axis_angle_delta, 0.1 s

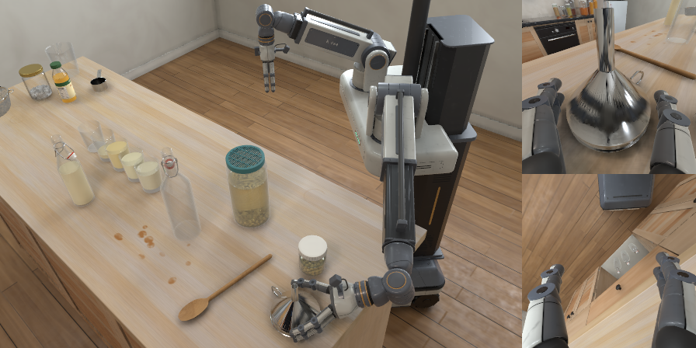R 441 -169 1056, 0 0 -100, 0 100 0, 126, tips 0 -75 146, 12 74 147, -12 74 147. L 433 764 949, 95 -6 -31, -9 -99 -7, 126, tips 0 75 145, 12 -74 147, -12 -74 147. Camera 481 1356 1899, 1 -75 -66, -100 4 -7

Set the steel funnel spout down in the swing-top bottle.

right position: 0.0 0.0 0.0
left position: 0.2 0.0 -0.5; rotation: 0.84 0.32 0.44 0.1
